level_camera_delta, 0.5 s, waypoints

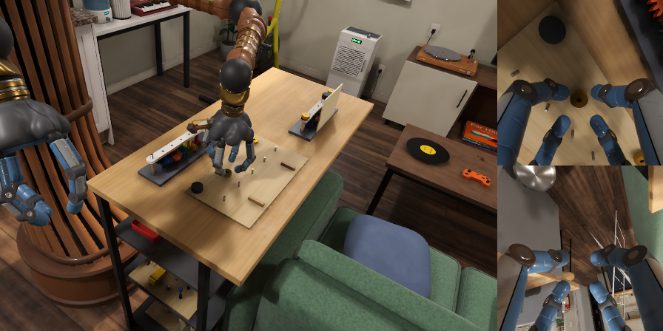R -271 455 397, 38 82 -43, 85 -49 -19, 49, tips 0 -35 179, 34 0 179, 0 34 179, -34 0 179. L 10 649 782, 0 100 0, -93 0 37, 49, tips 0 34 179, 34 0 179, 0 -34 179, -34 0 179. Camera 703, 7 64 77, 99 -11 0

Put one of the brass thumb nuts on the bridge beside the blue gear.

R500500500500500500499i501500500m500500500r500500500 L502522499500500499488t500493500i495500500m500506500r505500500
